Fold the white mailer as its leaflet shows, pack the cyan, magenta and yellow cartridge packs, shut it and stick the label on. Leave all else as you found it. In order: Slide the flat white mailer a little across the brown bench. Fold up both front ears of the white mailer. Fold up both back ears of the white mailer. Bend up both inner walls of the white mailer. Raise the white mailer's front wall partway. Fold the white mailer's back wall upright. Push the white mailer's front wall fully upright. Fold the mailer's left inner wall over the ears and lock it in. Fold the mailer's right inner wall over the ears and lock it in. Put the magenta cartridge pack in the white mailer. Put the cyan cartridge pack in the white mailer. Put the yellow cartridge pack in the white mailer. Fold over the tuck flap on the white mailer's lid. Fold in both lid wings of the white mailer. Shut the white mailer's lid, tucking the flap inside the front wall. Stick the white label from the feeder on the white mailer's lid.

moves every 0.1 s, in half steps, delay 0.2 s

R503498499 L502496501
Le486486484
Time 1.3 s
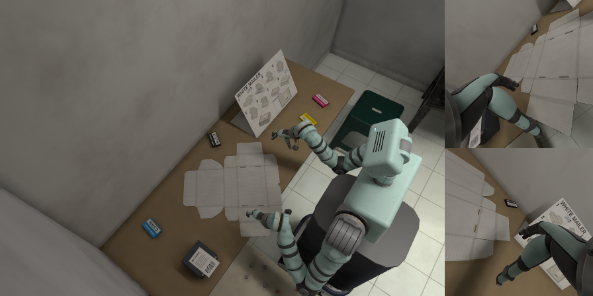C558 R561839467500600500420500560080t513490603i518589604m503590605e630845436 L527846371500600500580500440081t513510603i518411604m503410605e572845303

Le466464456
R502496501 Le451448445
Le449442446
Le453440455
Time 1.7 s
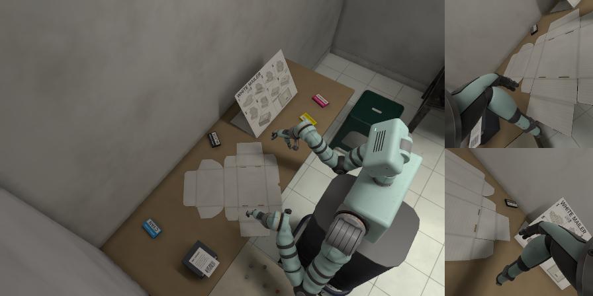C558 R561839467500600500420500560080t513490603i518589604m503590605e630845436 L527846371500600500580500440081t513510603i518411604m503410605e565838295

Le466454470
hold
hold
hold
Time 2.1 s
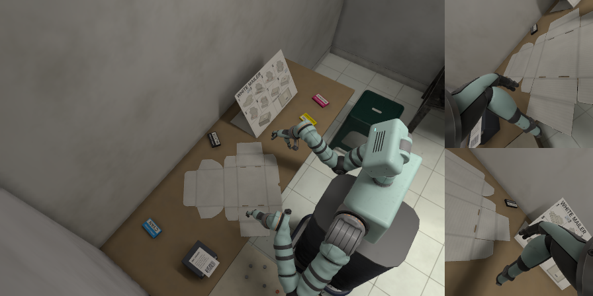C558 R561839467501600500420500560080t513490603i518589604m503590605e630845436 L527846371500600500580500440081t513510603i518411604m503410605e558829289

hold
L503498499 B500500501
B503501510
B509503527
B515504544
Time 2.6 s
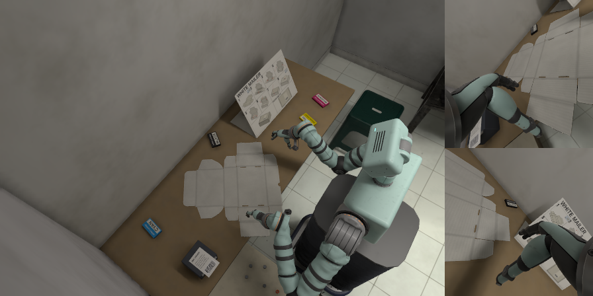C558 R560839466500600500419500559080t513490603i518589604m503590605e628845436 L527846370500600500581500441081t513510603i518411604m503410605e559829288

B518505555
B519506559
B518506555
B515505545
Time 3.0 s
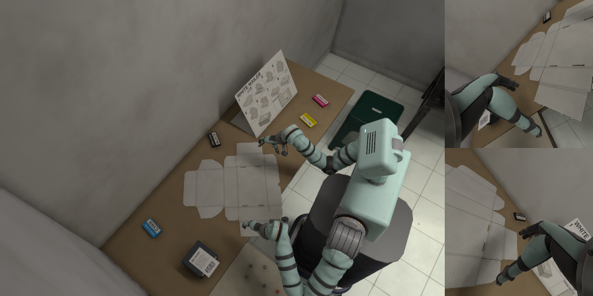C558 R539839456501600500411500546080t513490603i518589604m503590605e612845437 L522847355500600500589500455081t513510603i518411604m503410605e566829279

B510503530
B504501513
hold
hold
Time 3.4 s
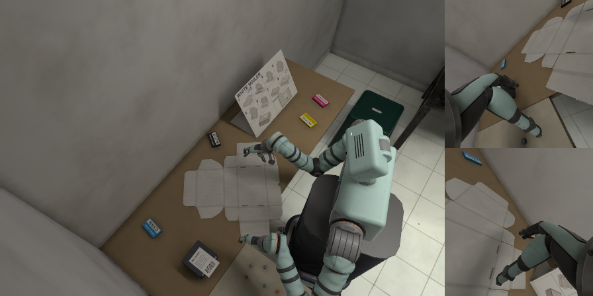C558 R526839447501600501407500537080t513490603i518589604m503590605e601846435 L519847345501600500593500464081t513510603i518411604m503410605e572829274

hold
hold
hold
R502498501
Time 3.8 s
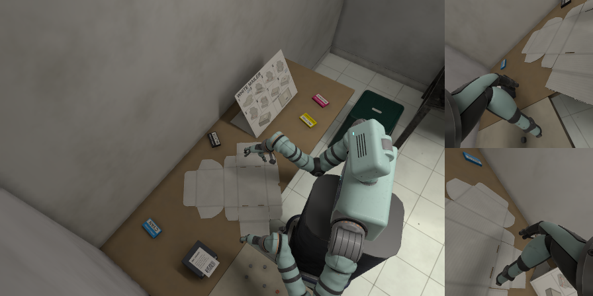C558 R527839447500600500407500537080t513490603i518589604m503590605e601845435 L520846345500600500593500463081t513510603i518411604m503410605e571829274

hold
hold
hold
hold
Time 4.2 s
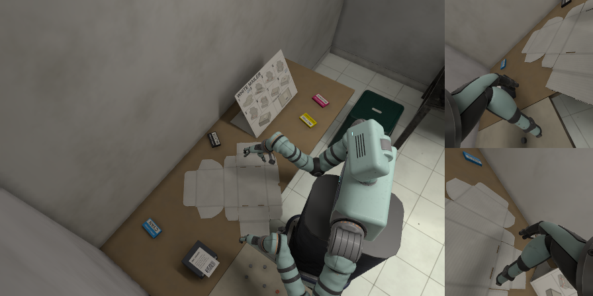C558 R527839447500600500407500537080t513490603i518589604m503590605e602845435 L520846345500600500593500463081t513510603i518411604m503410605e571829274

Li499500500m500507500
Li497500500m500525495
Li496500500m501545478
Li496500500m502544461
Li498500500m500527464
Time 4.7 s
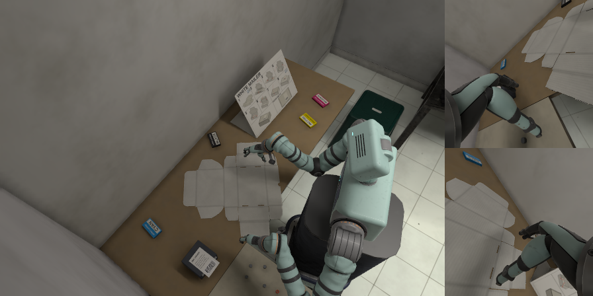C558 R527839447500600500407500537080t513490603i518589604m503590605e602845435 L520846345500600500593500463079t513510603i516411604m504427603e571829274

Lm500508480
Li499499500m501502494
Lm501501497
hold
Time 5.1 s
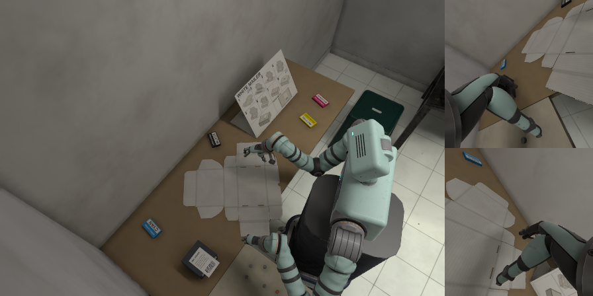C558 R527839447500600500407500537080t513490603i518589604m503590605e602845435 L520846345500600500593500463061t513511603i513411604m505463565e571829274

Ri499500500m500493500 Lm500500498
Ri497500500m500474495
Ri496500500m501455478
Ri496500500m502456461
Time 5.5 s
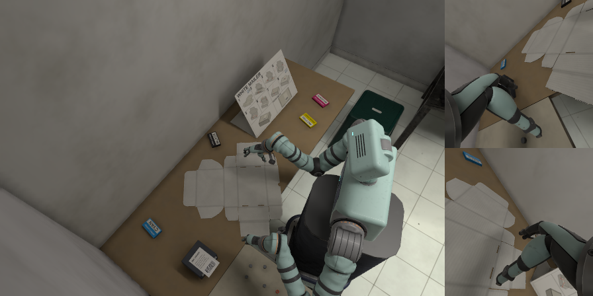C558 R527839447500600500407500537080t513490603i517589604m503586605e602845435 L520846345500600500593500463060t513511603i513412604m505464563e571829274

Rm501474463
Rm500492481
Rm501498492
hold
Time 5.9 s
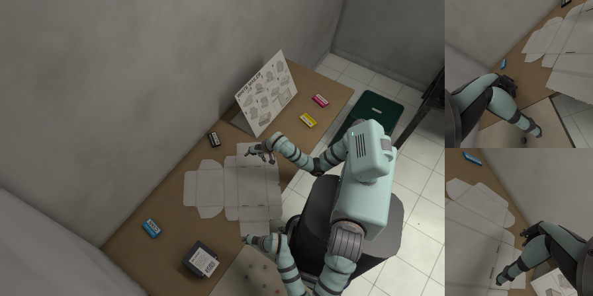C558 R527839447500600500407500537060t513490603i513588604m505538567e602845435 L520846345500600500593500463060t513511603i513412604m505463563e571829274

R502500501500496500500t500503501i500497501 L502498510500502500500t500497501i500503501
R496512500500476500500t500508501i500492498m500500499e509504549 L497506543500510500500t500492501i500508498
R489522499499458502500t500511497i500488493e517504593 L492512574500516500500t500489497i500512493
R487528503499450502500t500511493i500489490e519496610 L499514589500520500500t500488493i500511490
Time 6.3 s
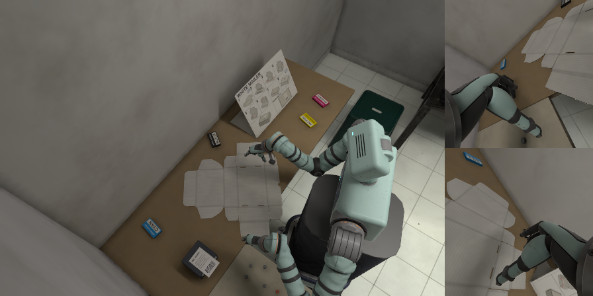C558 R527839447500600501406500533058t513491604i513586605m506536563e602846440 L520847347500600500592500462058t513509604i513414605m505463563e569831277

R487528503497448501500t500508492i500497494e518486609 L504516587500520500500t500492492i500503494
R491526500497450501500i500498496e515476601 L503516584502520501500i500501496
R492528498498450499500t500503499i500498499e510476574 L501514583502520501500t500498499i500502499
R490528497498448499500t500507500i500492498m500500498 L501514583502520501500t500493500i501509498m500500498
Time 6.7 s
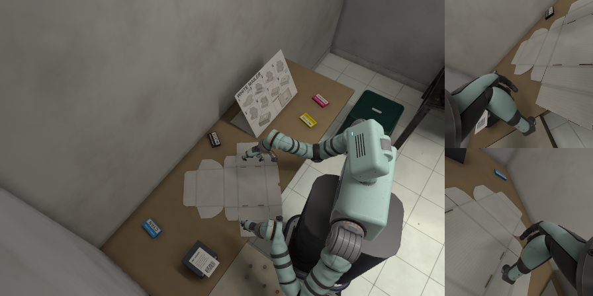C558 R523846447500600501400500497038t513504598i513574597m505537563e606843462 L518851366501600499586499449038t513495598i513426597m505463563e560837291

R487528498497448501500t500501499i500499500m500500499 L499516584502520501500t500498499i500501500m500500499
R487526500499450502500t500505499i500496500m500500498 L496516585500520500500t500495499i500504500m500500498
R487526498499450502500t501508498i501494499m500500497 L497518583500522500500t500492498i500506499m500500497
R487528498499450502500t500508499i501493499 L498526572502526501500
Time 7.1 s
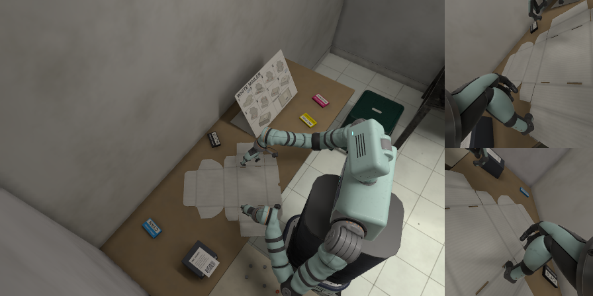C558 R521853446501600500409501459032t513508597i513569595m505537561e605840470 L518855385500600499577500436032t513491597i513431595m505463562e553839305

R487528498499450502500t500495498i500506500m500500502 L499534562502530501500t500505498i500494500m500500502
R488532496500452500500 L497538556502532501500
R491540496500450500500i499508500e468486489 L498540555503532499500
R491552496500450500500e465488481 L498542555503532499500
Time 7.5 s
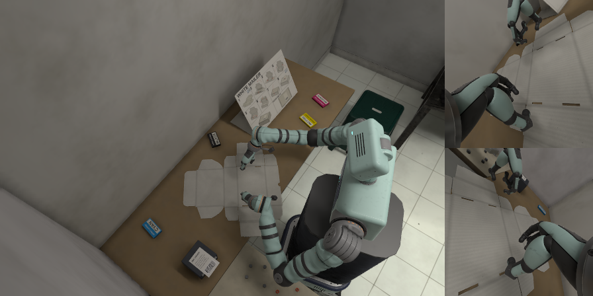C558 R517860446500600500431500428028t513511595i513568595m505536560e600836471 L517862401500600499562499422028t513488595i513433595m505463560e548838315

R491552496499456502500 L498538550503530499500
R496530498499474502500 L499520529502518501500
R500506500502492501500 L501502507
R504496497
